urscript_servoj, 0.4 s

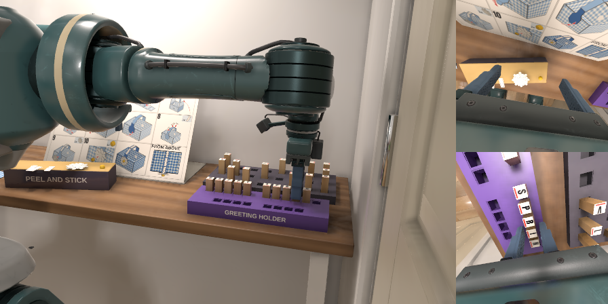R joints 79 103 -88 108 90 -80 -84, 297 -532 52, 1 0 -100, 100 -2 1, 28. L joints 99 12 -89 105 -80 90 -87, 356 -26 148, -1 0 -100, 0 -100 0, 110. Torso joints 343. Base. Camera -530 -570 353, 94 22 -26, 23 -97 3
servoj([1.3818, 1.8027, -1.5432, 1.8785, 1.5660, -1.4020, -1.4741]) # right
rq_move(190) # right
servoj([1.7352, 0.2125, -1.5503, 1.8304, -1.3914, 1.5790, -1.5217]) # left
rq_move(0) # left
set_torso([0.343])
set_base([0.000, 0.000, 0.0000])

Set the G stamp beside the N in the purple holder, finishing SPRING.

servoj([1.4046, 1.7981, -1.4669, 1.8918, 1.5893, -1.4978, -1.4562]) # right
servoj([1.7349, 0.2123, -1.5504, 1.8294, -1.3913, 1.5791, -1.5224]) # left
